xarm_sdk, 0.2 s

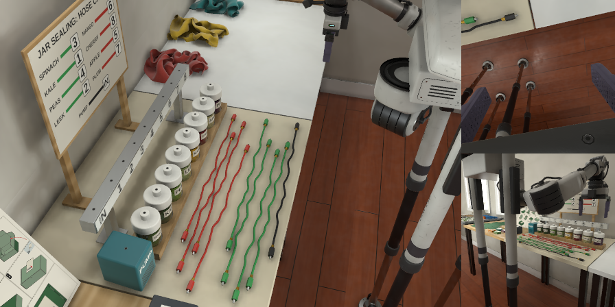R 437 -369 1090, 0 0 -100, 0 -100 0, 110. Base. Camera 407 998 1896, 18 -70 -69, -97 -25 0
arm.set_servo_cartesian([436.7, -368.8, 1090.5, -179.9, 0.1, 0.0])
arm.set_gripper_position(850)
base.move(0.0, 0.0, 0.0)

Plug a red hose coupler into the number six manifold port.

arm.set_servo_cartesian([435.6, -367.9, 1091.6, -180.0, 0.0, 0.0])
base.move(12.9, -3.4, -0.7)
